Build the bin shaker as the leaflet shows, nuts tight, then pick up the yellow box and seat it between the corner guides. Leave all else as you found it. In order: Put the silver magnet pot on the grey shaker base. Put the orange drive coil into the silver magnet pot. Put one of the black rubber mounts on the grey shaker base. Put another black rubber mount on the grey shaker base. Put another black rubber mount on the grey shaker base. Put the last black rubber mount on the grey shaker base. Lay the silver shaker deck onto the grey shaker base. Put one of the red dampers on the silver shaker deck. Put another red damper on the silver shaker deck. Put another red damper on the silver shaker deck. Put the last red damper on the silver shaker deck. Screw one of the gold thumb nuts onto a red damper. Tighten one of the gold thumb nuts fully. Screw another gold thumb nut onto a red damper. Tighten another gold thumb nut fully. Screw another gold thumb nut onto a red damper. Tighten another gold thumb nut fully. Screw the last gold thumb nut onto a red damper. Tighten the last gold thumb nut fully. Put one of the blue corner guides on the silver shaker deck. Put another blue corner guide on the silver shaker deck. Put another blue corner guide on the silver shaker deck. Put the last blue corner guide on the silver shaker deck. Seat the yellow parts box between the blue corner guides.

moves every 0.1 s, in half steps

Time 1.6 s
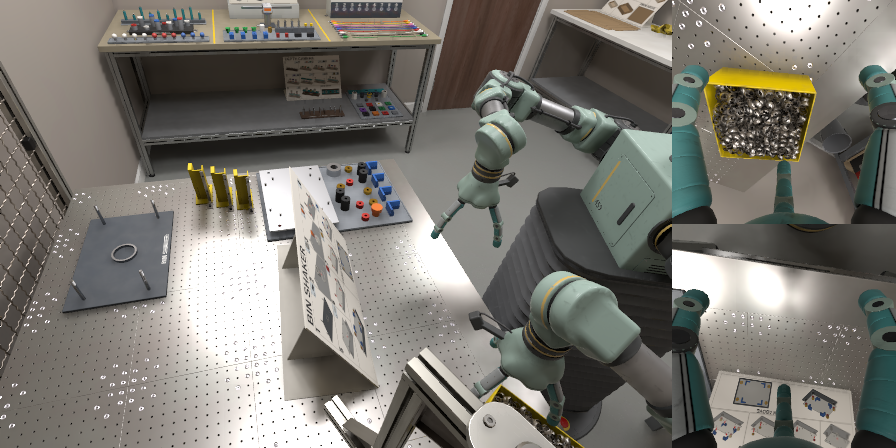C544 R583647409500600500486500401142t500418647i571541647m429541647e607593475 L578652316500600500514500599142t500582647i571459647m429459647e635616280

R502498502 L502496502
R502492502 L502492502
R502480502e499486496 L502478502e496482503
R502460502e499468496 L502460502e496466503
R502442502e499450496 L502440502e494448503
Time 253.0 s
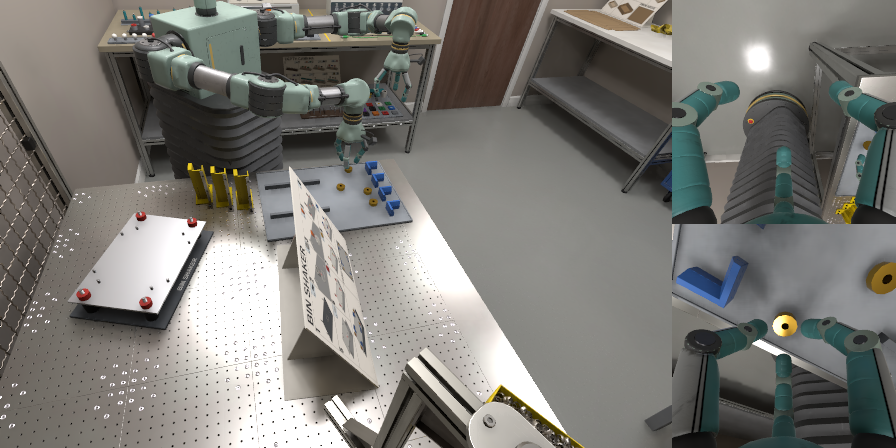C544 R519677515501600500404500471038t500473647i524514646m476513647e458606480 L559644584501600500566500425093t500555646i547473647m453473647e522601642

R498538492
R499534496
hold
hold
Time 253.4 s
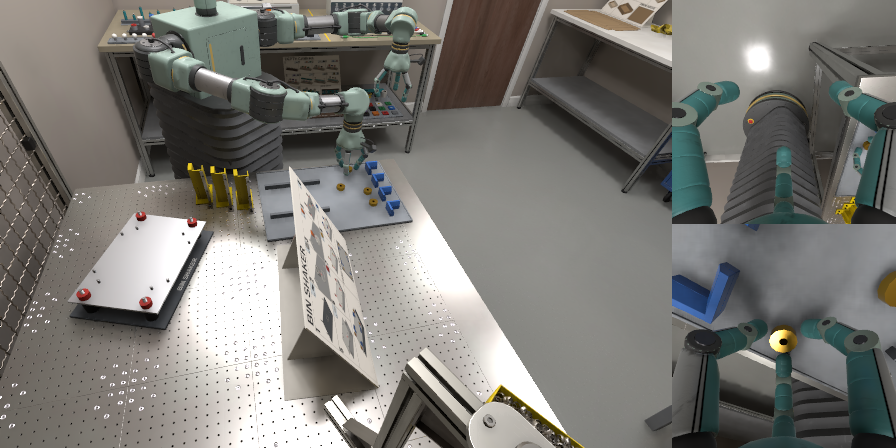C544 R519682514500600500404500471038t500473647i524514646m476513647e458610481 L559644584501600500566500425093t500555646i547473647m453473647e522601642

R496500501
Rt500504500i497498500m504498500
Rt500511500i490494500m510495500
Rt500503499i497498499m503498499
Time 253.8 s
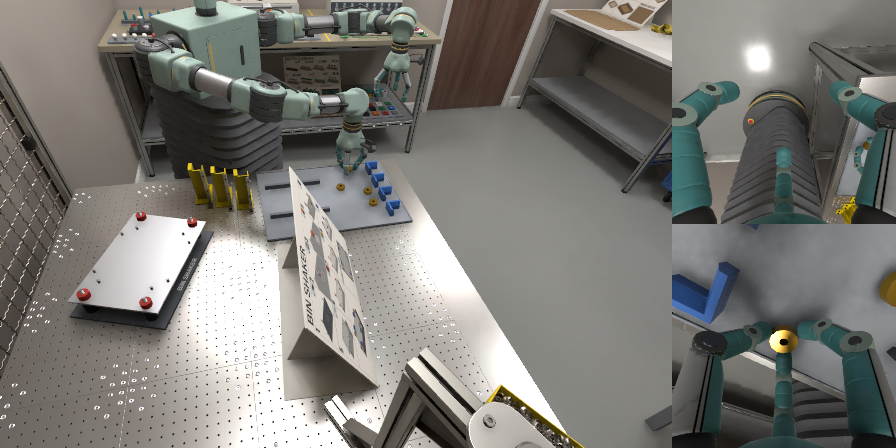C544 R519682514501600500404500471026t500480647i519511647m482511647e458610481 L559644584501600500566500425093t500555646i547473647m453473647e522601642

Rt500507497i491495496m509495496
Rt500511495i486492493m514492493
Rt500513494i484491492m516491492
R498496498t500512495i486491493
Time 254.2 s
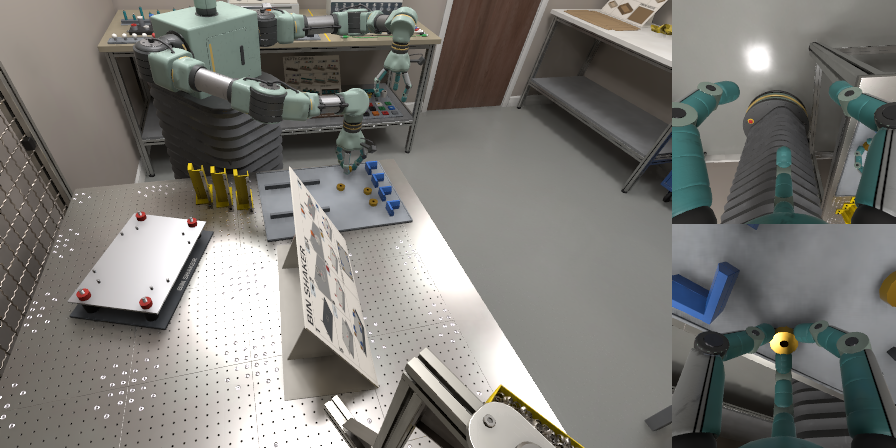C544 R519682514500600500404500471022t500481646i517510645m483509646e458610481 L559644584501600500566500425093t500555646i547473647m453473647e522601642

hold
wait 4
R496496499
R493496497
hold
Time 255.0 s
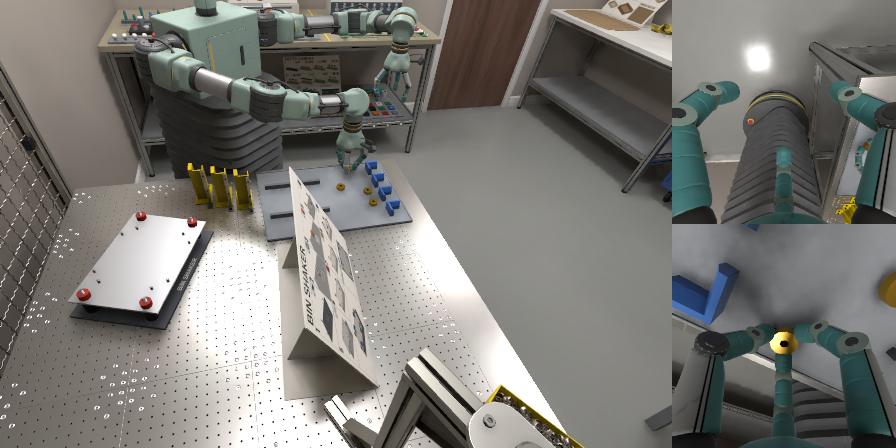C544 R519682514500600500404500471022t500481646i517510645m483509645e458610481 L559644584501600500566500425093t500555646i547473647m453473647e522601642

hold
hold
hold
R496474499
R495446497
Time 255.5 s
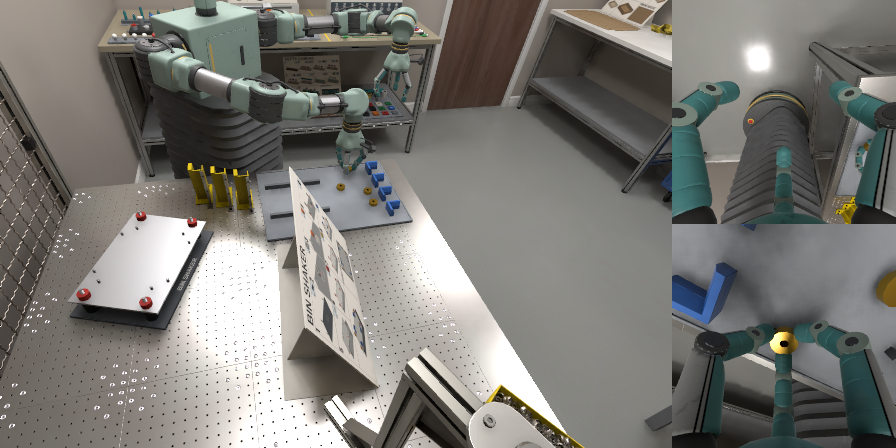C544 R519682514501600500404500471022t500481646i517510645m483509645e458610480 L559644584501600500566500425093t500555646i547473647m453473647e522601642

R484410483500498500500
R473390466500494500500
R457386445500492500500
R443392427500490500500
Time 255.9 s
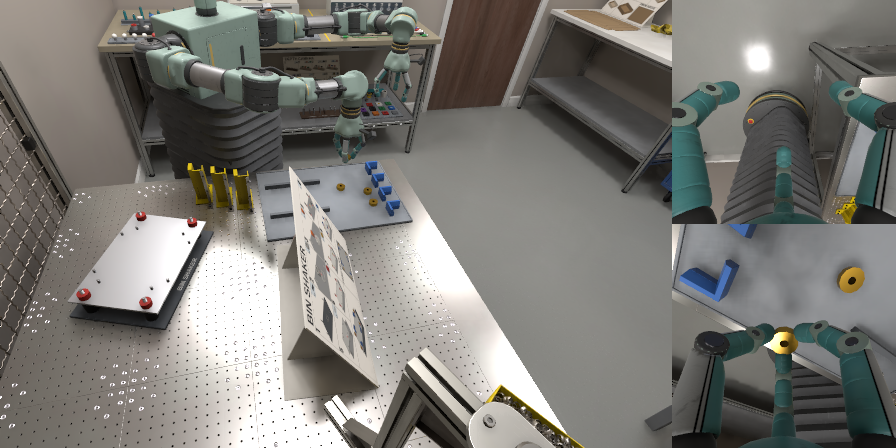C544 R517669511501600500405501469022t500481646i517510645m483509645e455598474 L559644584501600500566500425093t500555646i547473647m453473647e522601642

R432408411500488502500
R424420403500486502500
R421432397500486502500
R418440394500486500500i487490493m515493493
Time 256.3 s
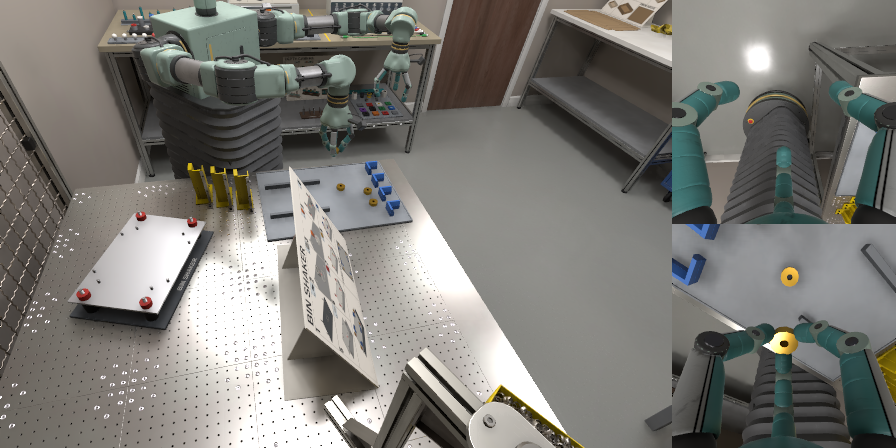C544 R504652494501600500408501462022t500481646i517510645m483509645e443588459 L559644583501600500566500425093t500555646i547473647m453473647e522601642

R416448392500486502500e411474417
R416454390500486502500e406476423
R415460388500486502500
R415464386500486500500
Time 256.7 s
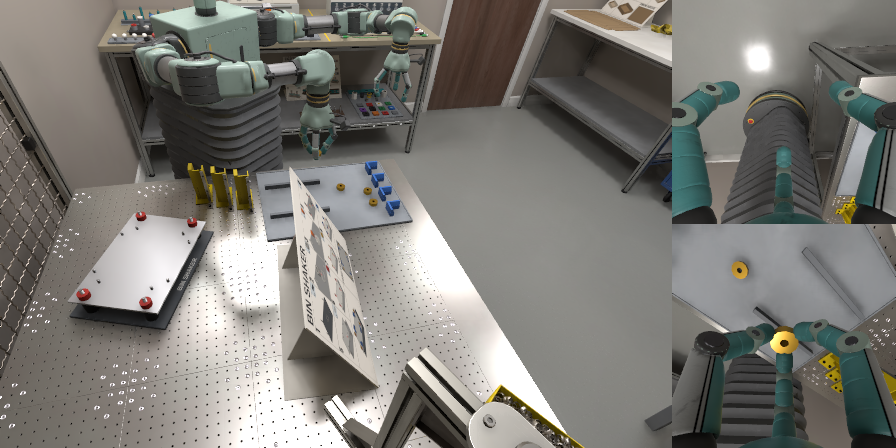C544 R490644476500600500411500455022t500481646i518509646m484510646e427583445 L559644584501600500566500425093t500555646i547473647m453473647e522601642

R413470387500484500500
R413472387500484500500
R413476387500484502500m513491493
R412480385500486502500
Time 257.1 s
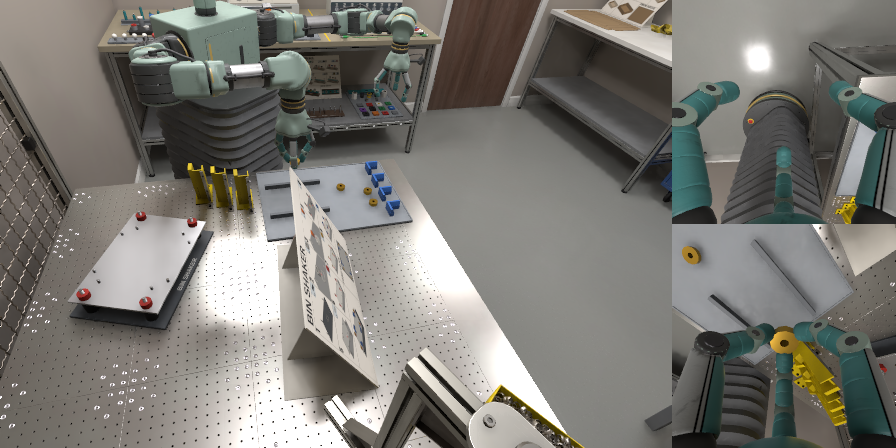C544 R476640458501600500415501447022t500481646i518509646m484510646e408580436 L559644584501600500566500425093t500555646i547473647m453473647e522601642

R412482385500486500500
R410486385500486500500
R410488385498486500500
R412490385498486500500
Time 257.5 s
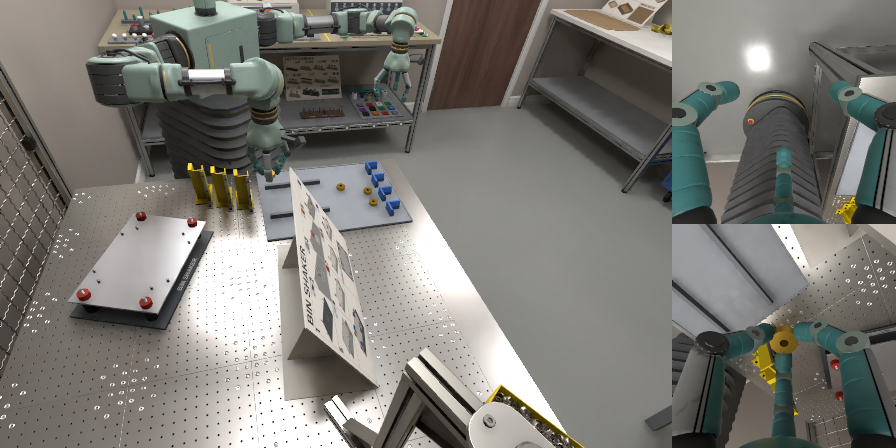C544 R462638439500600501420501440022t500481646i517509645m484509646e391579431 L559644584501600500566500425093t500555646i547473647m453473647e522601642

R412494385498486500500
R412496385500484500500
R412500385500484500500
R412500385500484500500
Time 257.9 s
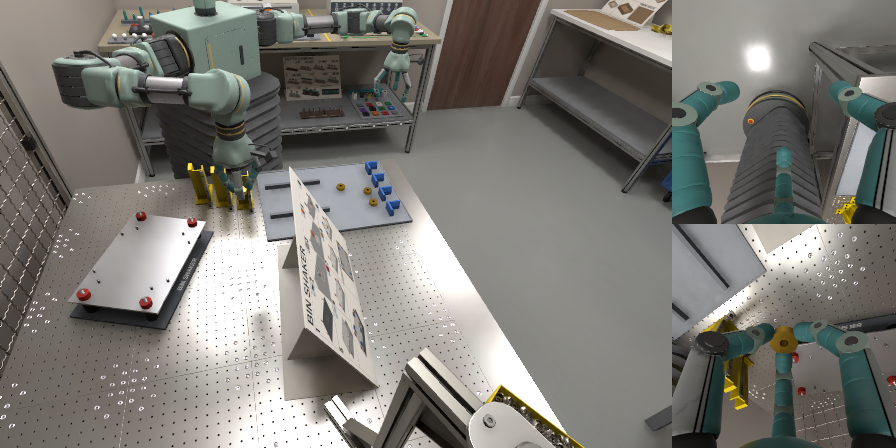C544 R447637420501600501426501433022t500481646i517509645m484509646e376580429 L559644583501600500566500425093t500555646i547473647m453473647e522601642

R412504385498486502500
R413508387498486502500
R413512387498486500500
R413516387500484500500
